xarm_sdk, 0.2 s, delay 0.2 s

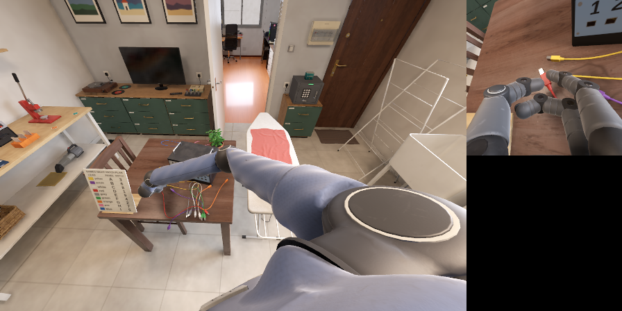R 983 18 806, 68 -20 -71, -59 -72 -36, 0, tips 0 -11 166, 15 12 177, -15 -26 119. Base. Camera 129 -48 1731, 61 -39 -69, -54 -84 0
arm.set_servo_cartesian([982.9, 17.6, 806.4, -152.7, -37.3, -57.1])
arm.set_gripper_position(0)
arm.move_thumb(0.0, -11.4, 166.1)
arm.move_index(15.2, 12.2, 176.5)
arm.move_middle(-15.2, -25.6, 119.1)
base.move(0.0, 0.0, 0.0)

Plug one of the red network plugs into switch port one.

arm.set_servo_cartesian([962.9, -10.3, 823.9, -143.2, -28.2, -87.7])
arm.move_thumb(0.0, -0.7, 159.2)
arm.move_index(15.2, -2.5, 170.1)
arm.move_middle(-15.2, -25.0, 118.3)
base.move(0.0, -0.1, 0.0)
